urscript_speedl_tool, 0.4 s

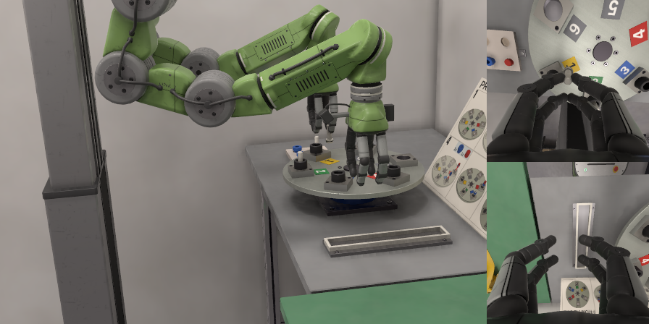R 213 463 1283, 0 100 0, -13 0 99, 34, tips 19 -25 146, 18 25 146, -18 24 147, -18 -25 147. L 170 472 1668, 0 100 1, 17 1 -98, 7, tips 18 11 147, 18 -12 147, -18 -6 146, -18 6 146. Base. Camera 645, -2 31 95, 100 6 0

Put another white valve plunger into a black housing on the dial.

speedl(in_tool([0.000, -0.001, 0.000, 0.00, 0.00, 0.00]), a=5) # right
rq_move(187) # right
set_thumb([0.000, 0.000, 0.000]) # right
set_index([0.000, 0.000, 0.000]) # right
set_middle([0.000, 0.000, 0.000]) # right
set_ring([0.000, 0.000, 0.000]) # right
speedl(in_tool([-0.045, 0.229, -0.005, 0.00, 0.00, 0.00]), a=5) # left
rq_move(255) # left
set_thumb([0.000, 0.000, 0.000]) # left
set_index([0.000, 0.000, 0.000]) # left
set_middle([0.000, 0.000, 0.000]) # left
set_ring([0.000, 0.000, 0.000]) # left
set_base([0.000, 0.000, 0.000])
